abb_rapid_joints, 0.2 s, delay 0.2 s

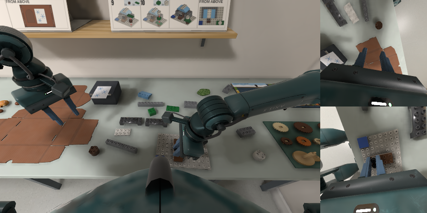R joints 98 39 -111 135 -100 58 12, 297 -58 49, 3 29 -96, 100 -8 0, 14. L joints 101 71 -89 124 -81 97 -75, 359 291 156, 0 0 -100, -79 62 0, 38. Torso joints 305. Base. Head 0 46. Camera 110 0 454, 70 0 -72, 0 -100 0
T_ROB_R: MoveAbsJ [98.5,38.6,-110.8,134.9,-100.2,57.6,12.0], vmax, fine, tool0;
T_ROB_R: g_MoveTo 14.3;
T_ROB_L: MoveAbsJ [101.0,71.4,-89.3,123.9,-80.8,97.5,-75.0], vmax, fine, tool0;
T_ROB_L: g_MoveTo 38.3;
Set_torso [305.0];
Set_base [0.0,0.0,0.0];
Set_head [0.0,45.8];

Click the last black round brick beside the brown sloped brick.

T_ROB_R: MoveAbsJ [98.4,38.9,-110.9,134.8,-100.0,57.5,11.4], vmax, fine, tool0;
T_ROB_R: g_MoveTo 0.2;
Set_base [-0.1,0.1,0.0];
